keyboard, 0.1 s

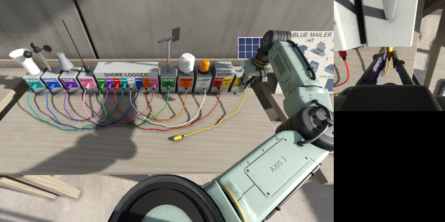R 382 488 570, -1 98 18, 100 1 1, 14. Base. Head 0 50. Camera 561, 0 77 64, 100 0 0

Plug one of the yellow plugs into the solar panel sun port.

> s3 k1 z12
